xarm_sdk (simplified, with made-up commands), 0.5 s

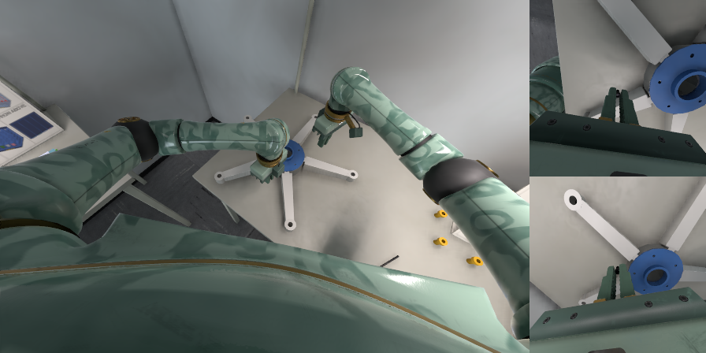R 527 -109 138, 0 0 -100, -75 66 0, 8. L 380 51 92, 0 -1 -100, 86 -51 1, 8. Base. Camera 114 13 618, 45 9 -89, 19 -98 0
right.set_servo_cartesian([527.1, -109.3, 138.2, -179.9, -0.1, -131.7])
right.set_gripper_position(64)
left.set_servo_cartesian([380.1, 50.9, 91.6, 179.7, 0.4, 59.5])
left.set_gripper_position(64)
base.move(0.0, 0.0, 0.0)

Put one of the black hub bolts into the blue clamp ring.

right.set_servo_cartesian([527.2, -110.0, 138.0, -180.0, 0.0, -131.7])
right.set_gripper_position(3)
left.set_servo_cartesian([380.2, 50.1, 91.7, 179.7, 0.2, 59.6])
left.set_gripper_position(0)
base.move(2.7, 23.4, 3.3)
